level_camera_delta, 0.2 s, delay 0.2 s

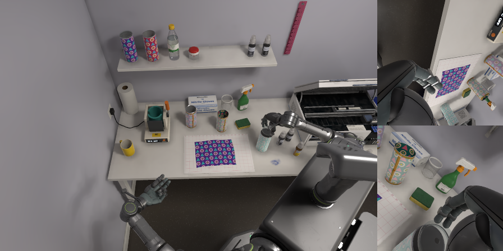R 445 1240 937, 1 100 1, -26 0 96, 63, tips 18 11 148, 29 91 149, 7 93 149, -12 51 67, -26 50 60. L -166 1209 596, 69 -24 68, -10 -97 -24, 101, tips 18 4 148, 28 -115 149, 7 -115 149, -12 -48 79, -25 -47 71. Camera 1446, -3 79 62, 100 3 0

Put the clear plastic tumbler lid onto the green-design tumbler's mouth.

R497510501506498476485t503542491i497479496m500479494r500499500l501500500 L500500500t500500500i500500500m500500500r500500500l500500499
